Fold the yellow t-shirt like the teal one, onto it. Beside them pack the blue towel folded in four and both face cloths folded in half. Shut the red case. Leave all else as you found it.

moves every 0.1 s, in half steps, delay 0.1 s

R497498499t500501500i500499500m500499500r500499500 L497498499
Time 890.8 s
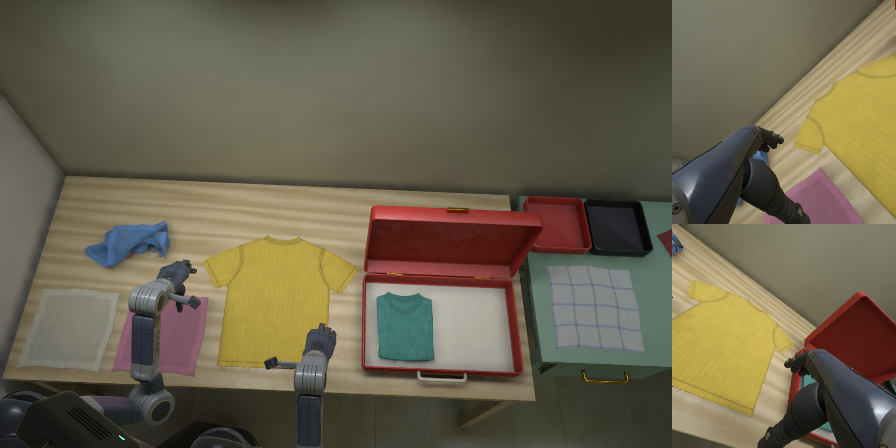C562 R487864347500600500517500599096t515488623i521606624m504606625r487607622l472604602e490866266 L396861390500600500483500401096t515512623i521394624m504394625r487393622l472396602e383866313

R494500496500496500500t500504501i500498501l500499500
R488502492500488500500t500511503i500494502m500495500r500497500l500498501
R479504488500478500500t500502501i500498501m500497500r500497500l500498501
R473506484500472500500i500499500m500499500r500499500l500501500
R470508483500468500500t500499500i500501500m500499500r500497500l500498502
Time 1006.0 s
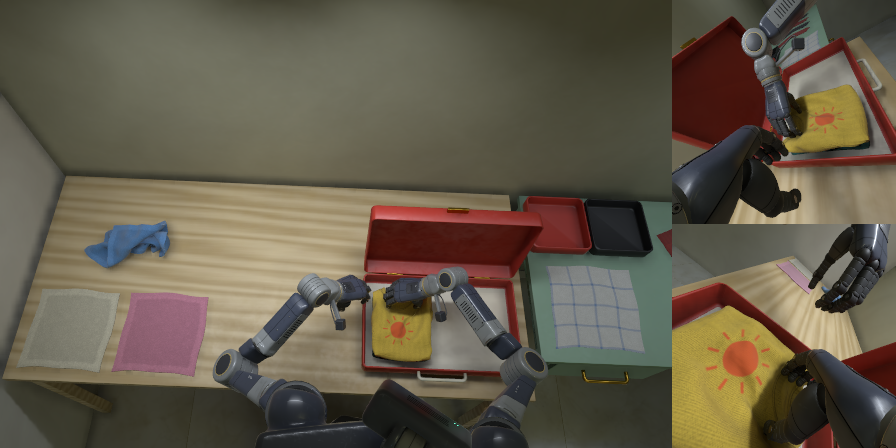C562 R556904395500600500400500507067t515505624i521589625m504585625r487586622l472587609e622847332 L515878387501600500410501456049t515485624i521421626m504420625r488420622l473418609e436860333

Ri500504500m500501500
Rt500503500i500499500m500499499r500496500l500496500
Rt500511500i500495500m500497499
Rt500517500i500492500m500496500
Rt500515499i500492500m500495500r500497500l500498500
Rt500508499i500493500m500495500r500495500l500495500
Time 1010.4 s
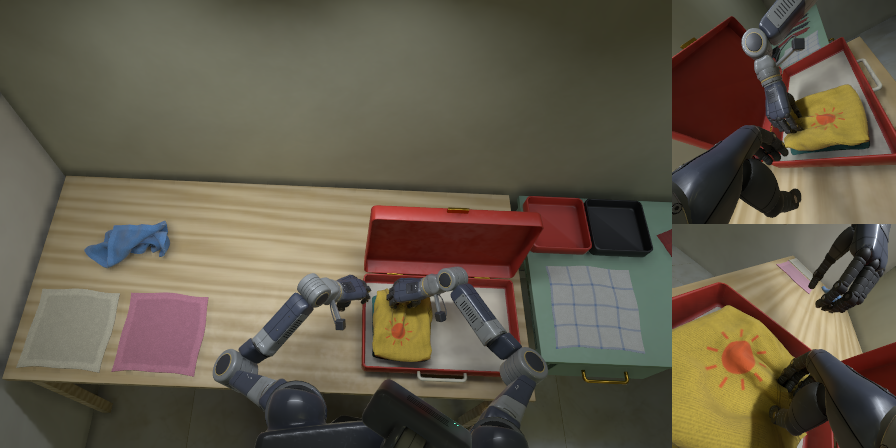C562 R556904395501600500400501507029t516525625i521570626m504566625r487563622l472564609e622847332 L515878387501600500410501456049t515485624i521421626m504420625r488420622l473418609e436860333

R501488497t500502500i500498500m500498500r500498500l500499500 L495496494
R500478500499500503500l500499500 L490494492498496501500
R500470500l500499500 L486492489498494501500
R501464497500502500500 L482490489501492502500
R501460497500506500500t499494500i500505500m500507501r500508501l499508502 L480488490501490502500
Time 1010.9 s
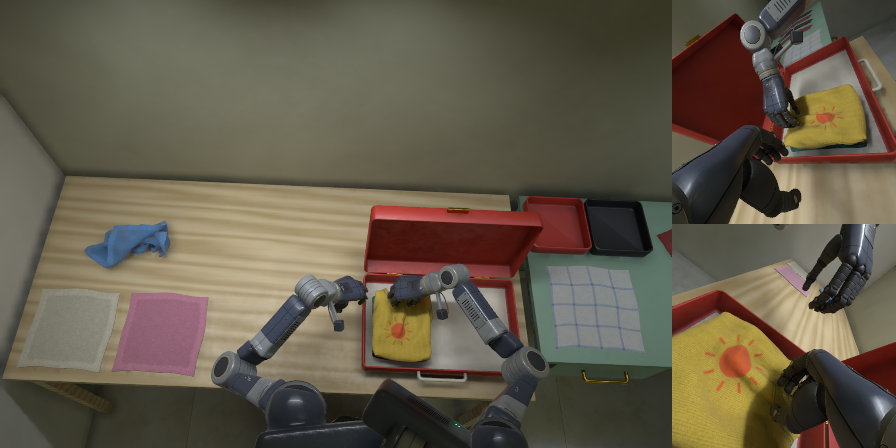C562 R556899395499600500400499507025t516527625i521568626m504564625r487561622l472563609e623846332 L512876385500600500412500453049t515485624i521421626m504420625r488420622l473418609e436860331

R503460497500510500500t499497500i500502500m500505500r500508500l500508500 L480488494500488500500
R508460494500520500500t500489500i500510500m500514500r500517500l500515499 L479488499500486500500
R515460491500528500500t500497499i500502499m500504499r500507499l501506499e533486480 L478488499500486500500
R522460485500532500500t500491500i500509500m500509500r500511499l501511499 L477486498500486500500
R531460481500532500500t500498500i500502500m500502500r500502500l500503500 L477486498500486500500
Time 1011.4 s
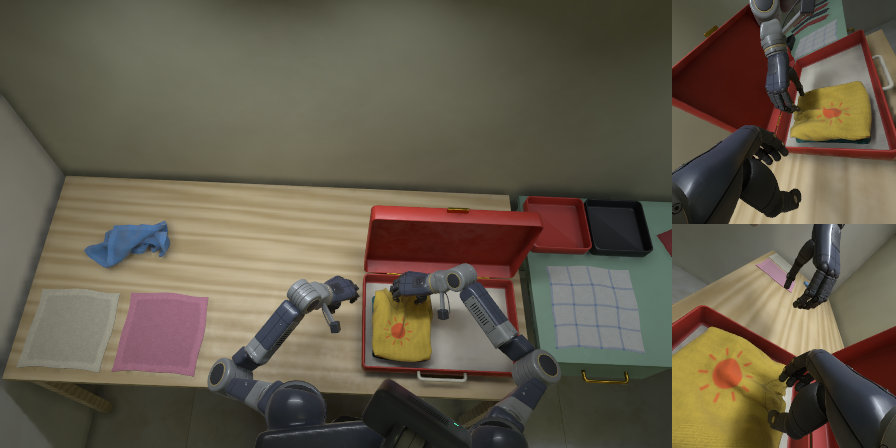C562 R558888394500600500403500524042t515518624i521575625m504575625r487575622l472577610e629842330 L506873384500600500418500443049t515485624i521421626m504420625r488420622l473418609e433860328

R538460478500532500500t500494500i500506500m500506500r500506500l500507500 L478486499500484500500
R544460475500532500500t500497500i500502500m500503500r500502500l500503500 L478486499500484500500
R548460471498530501500m500502500e541488455 L475488498501486502500
R554462468498530501500t500501500i500499500m500499500r500499500l500499500e541486450 L473488499501486502500
R554464468500528500500e535488451 L476486500500486500500
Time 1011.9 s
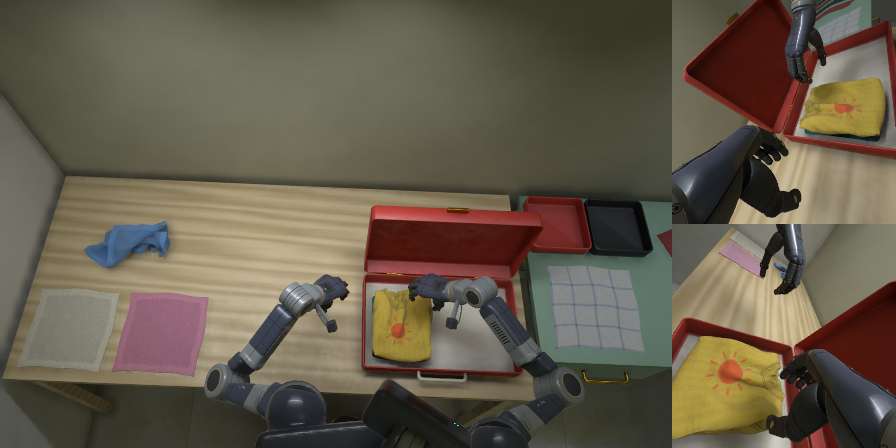C562 R570877388499600500415499552054t515512625i521581626m504581625r487581621l472584609e640840318 L500870385500600500427500431049t515485624i521421626m504420625r488420622l473418609e432860324

R548468471500524500500t500502500l500498500e528492456 L479488499500488500500
R538476478500518500500t500501500m500499500e520492467 L484492499500492500500e490492498
R526484484500512500500 L488494499500496500500
R512492492499506498500 L493496499500498500500
R503498497
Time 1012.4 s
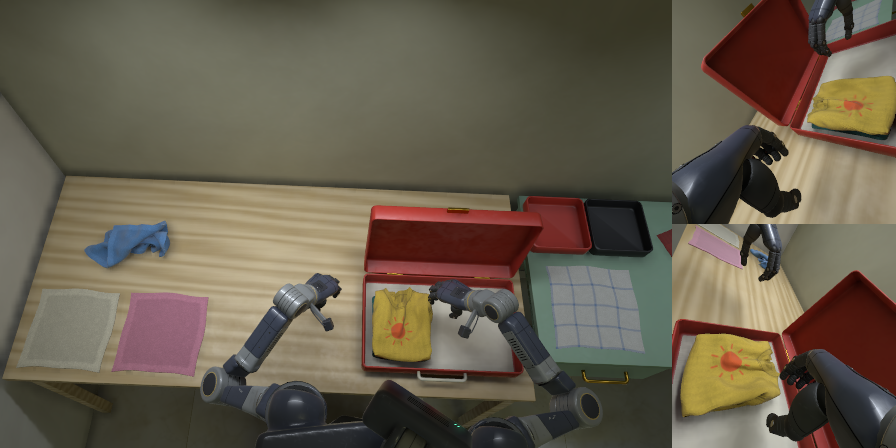C562 R580871382499600500425499567051t515514625i521580626m504580625r487580622l472581609e647838307 L495868385500600500433500426049t515485624i521421626m504420625r488420622l473418609e429859323

hold
hold
R483508506500492500500t500501500i500499500r500497500l500498500 L496498495500498500500
R465518514500484500500t500507499i500496499m500498499r500494500l500494500 L490498492500496500500
R448528522500476500500t500503500i500496500m500496500r500497500l500498500 L482498491500492500500
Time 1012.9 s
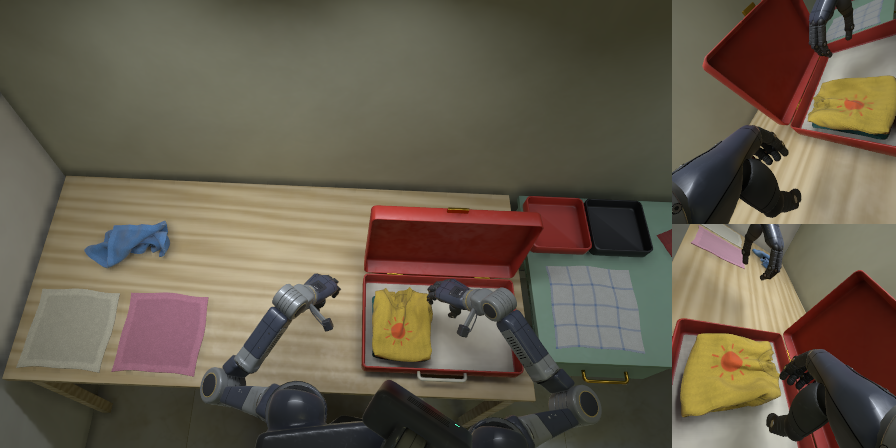C562 R578872383500600500423500564050t515515625i521579626m504579625r487579622l472580609e647838308 L494868384500600500434500425049t515485624i521421626m504420625r488420622l473418609e429859322

R439534526500470500500t500508500i500491500m500491500r500492500l500493500 L477498489500490500500
R437536527500468500500t500502500i500497500m500497500r500496500l500497500 L476496487500492500500
R442536523501468502500t501511498i500495499m500498499r500495500l500495500e460506552 L478496486500492500500
R447538518503468501500t500502500i500496500m500497500r500497500 L478496486500490500500
R451538518502470499500t500508500i500489500m500489500r500491500l500489500 L478496486500490500500
